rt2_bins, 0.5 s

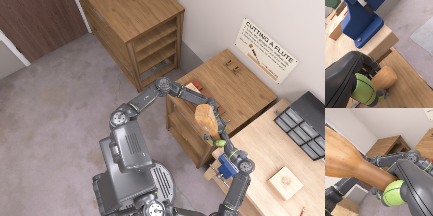R 404 -1 1208, -80 58 -15, 59 81 -4, 0, tips 13 51 118, 20 38 120, 5 35 117, -11 44 118, -27 47 108. L 562 81 873, 5 0 -100, -15 99 -1, 32, tips 16 -23 124, 21 -71 125, 3 -69 125, -12 -65 121, -27 -67 109. Base. Camera 107 -254 2278, 14 39 -91, 93 -37 -2

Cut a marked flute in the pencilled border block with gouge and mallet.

0 122 139 160 186 177 116 255 128 128 128 128 127 127 128 128 128 128 128 128 128 128 128 128 128 128 128 128 128 210 128 128 128 128 128 128 128 128 128 128 128 128 128 128 128 128 128 128
